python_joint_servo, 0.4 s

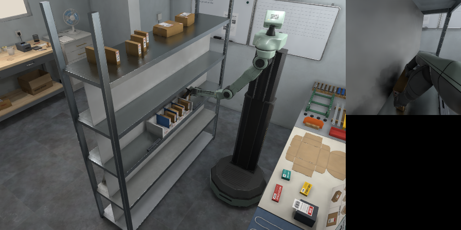R joints 88 27 52 -57 -48 120, -20 -721 89, -2 -62 -79, -97 -18 16, 76, tips 12 0 150, 27 50 77, 5 139 148, -13 45 71. Torso joints 827. Base. Camera 1884 481 1440, -66 -47 -58, -59 81 1
arm.servo_j([1.536, 0.463, 0.911, -0.991, -0.834, 2.096])
arm.gripper.move(0.076)
arm.move_thumb(0.012, 0.000, 0.150)
arm.move_index(0.027, 0.050, 0.077)
arm.move_middle(0.005, 0.139, 0.148)
arm.move_ring(-0.013, 0.045, 0.071)
torso.move(0.827)
base.move(0.000, 0.000, 0.000)

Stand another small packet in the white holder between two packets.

arm.servo_j([1.627, 0.319, 1.135, -0.709, -0.605, 1.651])
arm.gripper.move(0.061)
arm.move_thumb(0.012, 0.008, 0.151)
arm.move_index(0.027, 0.050, 0.078)
arm.move_middle(0.005, 0.130, 0.151)
